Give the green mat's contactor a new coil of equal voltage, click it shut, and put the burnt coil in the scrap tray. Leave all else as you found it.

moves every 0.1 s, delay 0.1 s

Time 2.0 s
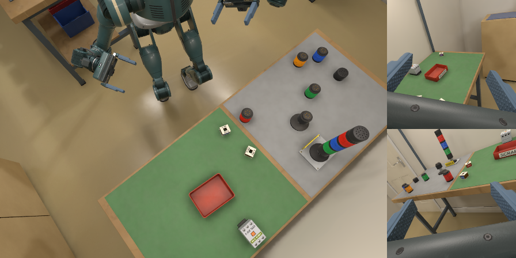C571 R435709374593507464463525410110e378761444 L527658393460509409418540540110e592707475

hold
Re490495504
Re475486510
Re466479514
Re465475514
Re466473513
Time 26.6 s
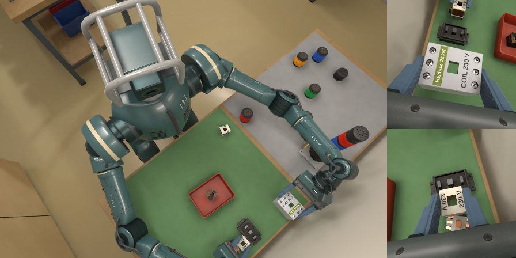C571 R543733224555571545564500423033e448714231 L579717253445570454436500577076e580704343

R524509521
R519511516
R510512509
R504511504
R500511500
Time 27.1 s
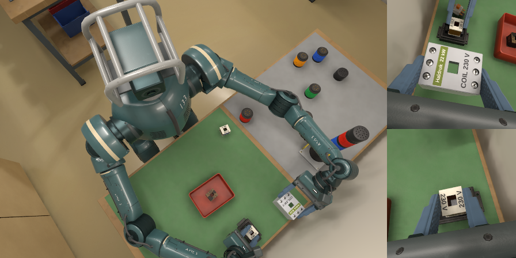C571 R551739232554571545564500423033e453716234 L579717253445570454436500577076e580704343

R500511500
hold
R500502500
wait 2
R499502500500500500516
hold
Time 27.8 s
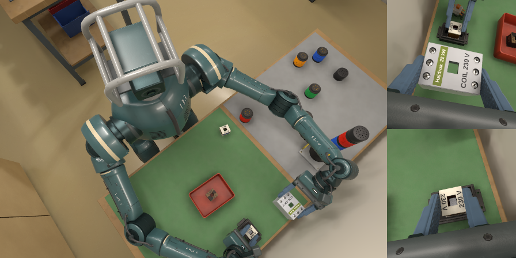C571 R551741232554571545564500423036e453717234 L579717253445570454436500577076e580704343

R500501500
hold
R498495498499501500523e499502500
R493487495500503500500
R482484488500507500500
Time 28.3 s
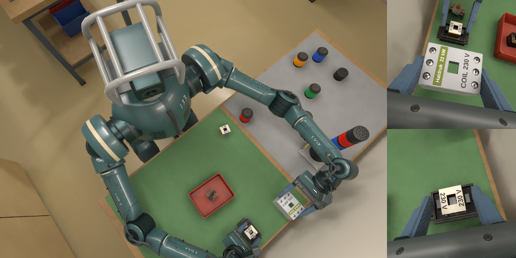C571 R550740231555571544562500422067e451718234 L579717253445570454436500577076e580704343

R470488479500512500500
R461494473500515500500
R458497471501517499500
R463497475501515499500
R471497480500512500500
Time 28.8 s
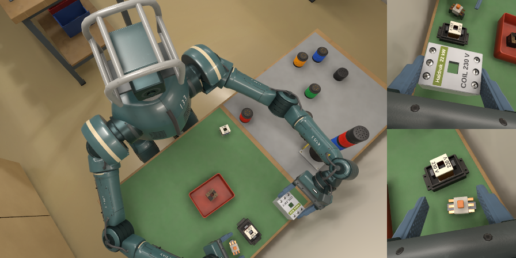C571 R530736217566570527538500408072e429720229 L579717253445570454436500577076e580704343

R483498488500507500500
R493499495
R498500499
hold
hold
R507508502500500500494
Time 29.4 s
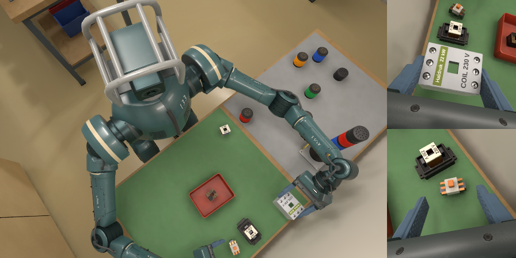C571 R527735214567570524534500406072e424720229 L579717253445570454436500577076e580704343

R513516505
R518524507
R519526506
R516524506
R511517504500501500460
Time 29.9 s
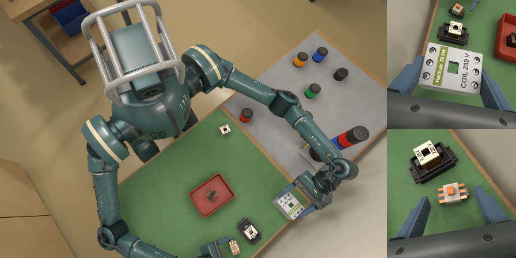C571 R535745217567570525534500406066e430724231 L579717253445570454436500577076e580704343

R505508501500501500460
R501504501500500500460
R500502500500500500490
R500502500500500500490
R500502500500500500490
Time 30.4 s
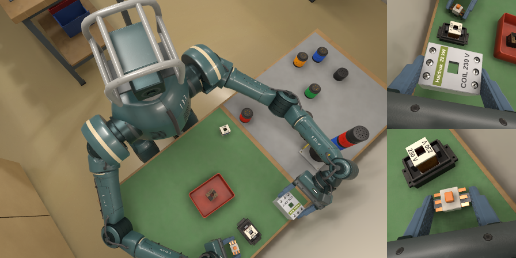C571 R537748218567570524534500406051e431725231 L579717253445570454436500577076e580704343

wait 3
R500491501499498501500
R501480502499496501500
R505474505500491500500
R507478508500486500500
R508482509500483500500
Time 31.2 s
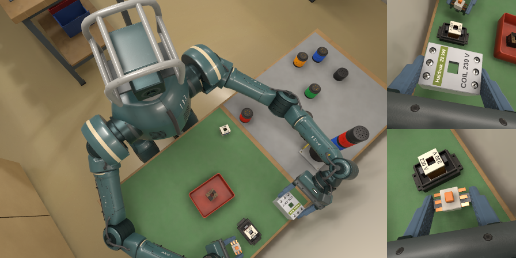C571 R538740220563571532545500411051e436720230 L579717253445570454436500577076e580704343

R507484509500483500500
R505488507500486500500
R504492505500490499500
R502496503
R501498501500499500500
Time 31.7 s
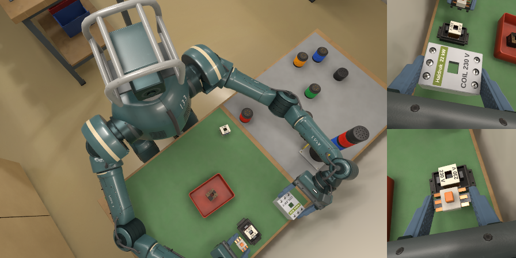C571 R541735223555570545563500422051e445715231 L579717253445570454436500577076e580704343

R500499500
hold
R502500502
R512501510
R523502519
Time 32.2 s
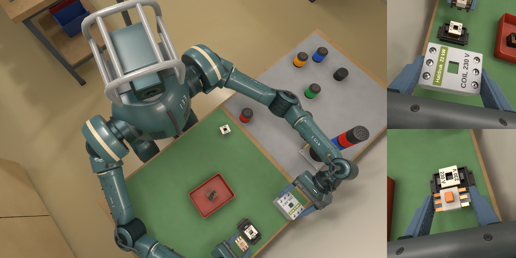C571 R542735225555570545563500422051e446715231 L579717253445570454436500577076e580704343

R526505521
R522509517
R512512510
R504513504
R500508500
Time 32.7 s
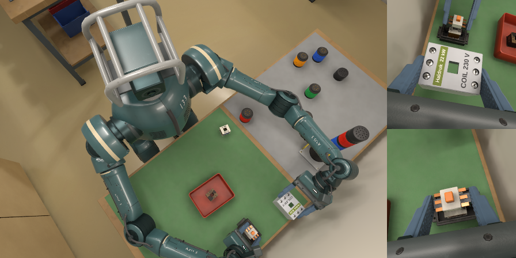C571 R551740232555570545563500422051e453717234 L579717253445570454436500577076e580704343

hold
hold
R500502499500500500515
hold
hold
hold
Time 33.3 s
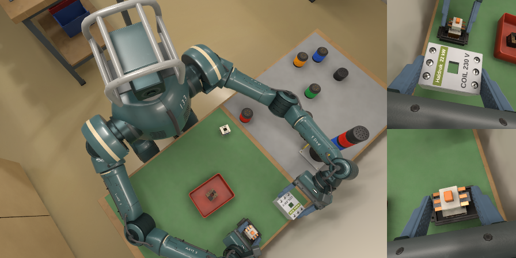C571 R551741232555570545563500422066e453717234 L579717253445570454436500577076e580704343

R499498500 L498499499
R493490495 L490499492
R486481489 L480499486
R476476481 L476499483500501500500
R470477477 L478500484
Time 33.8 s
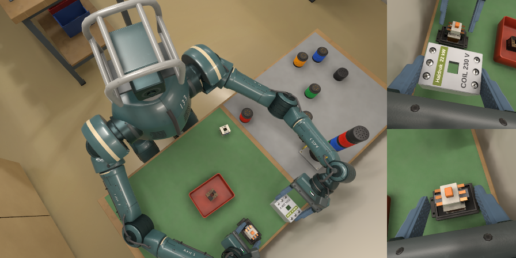C571 R548735229555570545563500422066e449715232 L574717249445570454436500577076e578705339

R472481478 L487499490
R479486484 L495499497
R488494491
R496498497
hold
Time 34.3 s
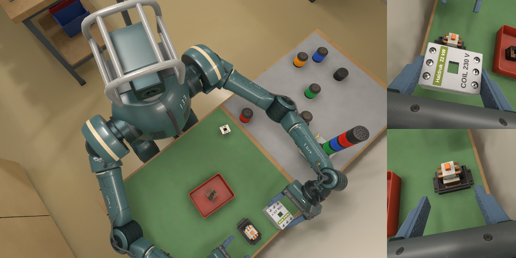C571 R537728220555570545563500422066e443712229 L569717245445570454436500577076e577705338

hold
L489501491
L477502481
L464503472e484504476
L460504469e481504474
